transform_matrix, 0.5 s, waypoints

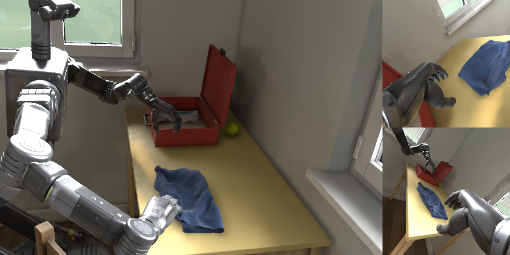R 361 -544 160, 25 50 -83, 41 72 56, 59, tips 15 10 125, 21 84 126, 4 84 125, -13 84 122, -28 86 109. L 467 14 153, 16 -26 -95, -87 42 -26, 59, tips 15 -10 124, 21 -84 126, 4 -84 125, -13 -84 122, -28 -87 109. Base. Camera 225 -1331 818, 22 88 -43, 97 -21 8
right matrix: -0.875 0.412 0.255 0.361 0.484 0.721 0.496 -0.544 0.021 0.557 -0.830 0.160; gripper: 0.059; thumb: 0.015 0.010 0.125; index: 0.021 0.084 0.126; middle: 0.004 0.084 0.125; ring: -0.013 0.084 0.122; little: -0.028 0.086 0.109
left matrix: -0.463 -0.872 0.157 0.467 -0.871 0.415 -0.263 0.014 0.164 -0.258 -0.952 0.153; gripper: 0.059; thumb: 0.015 -0.010 0.124; index: 0.021 -0.084 0.126; middle: 0.004 -0.084 0.125; ring: -0.013 -0.084 0.122; little: -0.028 -0.087 0.109
base: 0.000 0.000 0.000

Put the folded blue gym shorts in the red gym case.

right matrix: -0.941 0.329 0.082 0.388 0.329 0.826 0.458 -0.496 0.083 0.458 -0.885 0.106; gripper: 0.060
left matrix: -0.463 -0.873 0.156 0.467 -0.871 0.415 -0.263 0.014 0.165 -0.258 -0.952 0.153; middle: 0.004 -0.083 0.125
